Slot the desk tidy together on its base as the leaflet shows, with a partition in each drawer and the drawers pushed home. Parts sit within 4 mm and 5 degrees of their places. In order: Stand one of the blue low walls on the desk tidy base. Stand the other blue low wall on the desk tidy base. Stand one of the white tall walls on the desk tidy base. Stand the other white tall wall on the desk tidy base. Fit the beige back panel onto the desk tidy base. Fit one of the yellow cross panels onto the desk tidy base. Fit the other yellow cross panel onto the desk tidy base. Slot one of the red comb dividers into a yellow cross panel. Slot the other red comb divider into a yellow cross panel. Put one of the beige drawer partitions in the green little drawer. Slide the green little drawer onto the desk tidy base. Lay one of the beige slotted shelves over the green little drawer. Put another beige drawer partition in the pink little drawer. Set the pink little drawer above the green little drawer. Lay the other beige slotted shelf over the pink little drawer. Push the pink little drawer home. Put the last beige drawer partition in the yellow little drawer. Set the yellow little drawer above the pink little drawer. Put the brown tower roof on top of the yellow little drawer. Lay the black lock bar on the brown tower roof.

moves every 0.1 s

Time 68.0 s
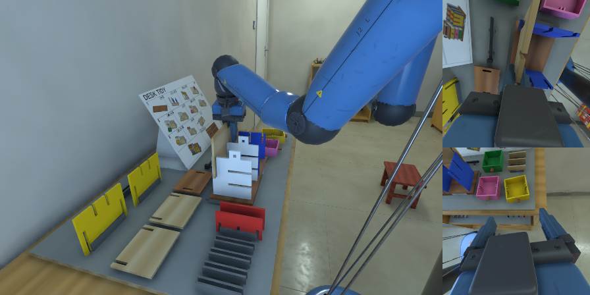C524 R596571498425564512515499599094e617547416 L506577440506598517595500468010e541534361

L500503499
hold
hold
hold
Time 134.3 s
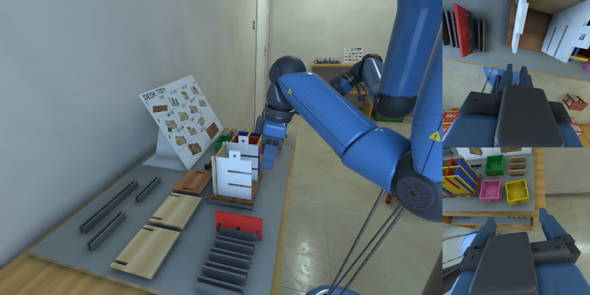C524 R596565498424564512515499599094e617542416 L525576391488599510531494595018e565542318

L475514457497501499500
L475515457497500499500
L476516456497500498500
L480517458497501498500
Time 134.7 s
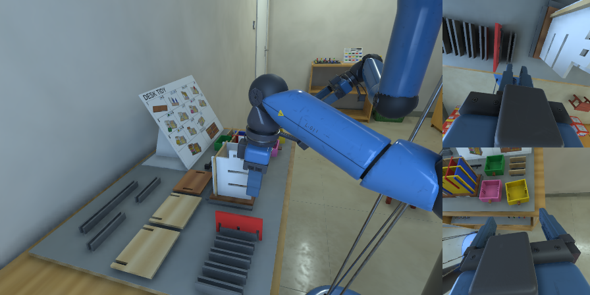C524 R596565498424564512515499599094e617542416 L514583372491599506532497595018e572541311

L485516463497501499500
L490513473497500500500
L495508486
L498504495
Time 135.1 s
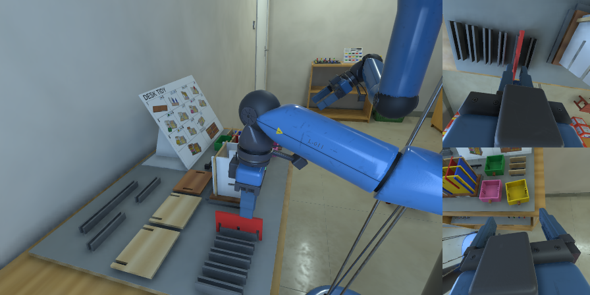C524 R596565498424564512515499599094e617542416 L510587362492600504532499595018e576541310

L500502499499500500500
hold
hold
hold
